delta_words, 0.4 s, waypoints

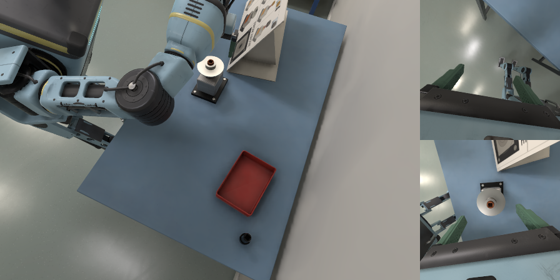R 16 564 587, -3 100 9, 96 6 -26, 110. L -190 534 1013, 0 100 0, -3 0 -100, 110. Base. Camera 1616, 2 90 44, 100 -2 0

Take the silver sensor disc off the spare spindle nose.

R right 4 down 4 away 5 tipnear 4 ccw 2 tipright 1 L right 0
